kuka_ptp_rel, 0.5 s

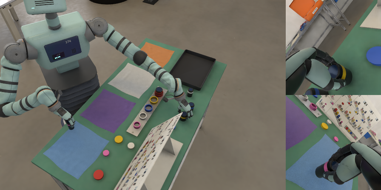R joints 33 39 -29 129 68 -108 67, 430 -129 96, 0 0 -100, 90 43 0, 22, tips 12 21 104, 17 56 105, 3 56 104. L joints 53 40 -10 45 49 -68 35, 668 459 40, 0 0 -100, -94 -34 0, 35, tips 13 -14 105, 18 -62 105, 3 -62 105. Torso joints 256. Base. Camera 1206 -125 1103, -56 33 -76, 50 87 0

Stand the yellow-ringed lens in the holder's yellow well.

R: GRIP(7.6)
L: PTP_REL {A1 0.12, A2 0.84, A3 0.80, A4 2.80, A5 1.02, A6 -3.64, A7 1.62}
L: GRIP(20.6)
